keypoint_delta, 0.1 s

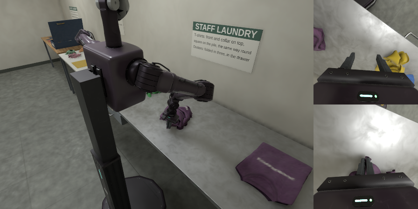R 56 837 1012, -14 99 9, -82 -16 55, 4. L -253 727 1332, 19 98 3, -88 16 45, 66. Base. Camera 1693, -2 54 84, 100 4 0

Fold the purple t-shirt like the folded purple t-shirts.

R500500500504501498497500503 L508519484505502487505496491
